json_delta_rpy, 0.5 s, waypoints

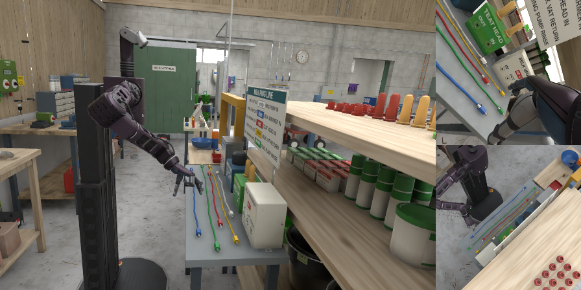R 346 -370 1000, 9 -36 -93, 100 2 9, 81, tips 13 -11 103, 20 89 104, 5 90 105, -8 34 56, -18 33 50. Base. Camera 336 -1301 1431, 12 96 -24, 99 -11 6

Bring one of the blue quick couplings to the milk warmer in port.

{"arm": {"position": {"x": -2.7, "y": 0.8, "z": 1.2}, "rotation": {"roll": 0.0, "pitch": -0.1, "yaw": 0.0}, "thumb": {"thumb_x": -0.1, "thumb_y": 0.3, "thumb_z": 0.1}, "middle": {"middle_x": -0.5, "middle_y": 0.0, "middle_z": 0.0}, "ring": {"ring_x": 0.0, "ring_y": 0.3, "ring_z": 0.2}, "little": {"little_x": 0.1, "little_y": 0.2, "little_z": -0.2}}, "base": {"forward": 38.1, "left": -1.1, "turn_left": 0.5}}
